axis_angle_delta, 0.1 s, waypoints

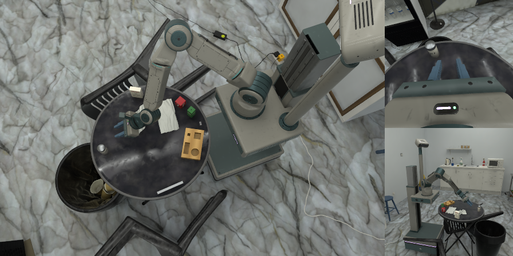R 671 -99 805, 76 -16 -64, -21 -98 -1, 35. Base. Camera 498 395 2058, -12 -29 -95, -93 36 1

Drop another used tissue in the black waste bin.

position: -3.0 -1.4 -0.3; rotation: -0.23 0.43 -0.87 1.7
base: 0.0 0.0 0.0
